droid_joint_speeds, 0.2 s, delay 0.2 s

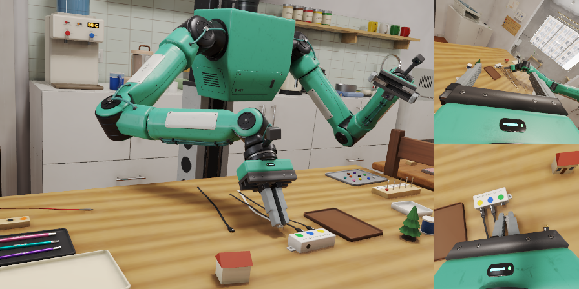R joints 24 52 -27 99 -152 65 -135, 670 -470 31, 64 -19 -74, -28 -96 0, 9. L joints 32 24 -23 113 -98 51 -8, 602 39 281, 37 -93 -7, -85 -36 38, 110. Torso joints 578. Camera 1139 -1075 335, -72 66 -22, 66 75 8

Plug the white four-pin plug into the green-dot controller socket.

[0.04, -0.02, -0.02, -0.06, 0.03, -0.03, -0.07, 1.00, 0.00, 0.00, 0.00, 0.00, 0.00, 0.00, 0.00, 0.00, 0.000]
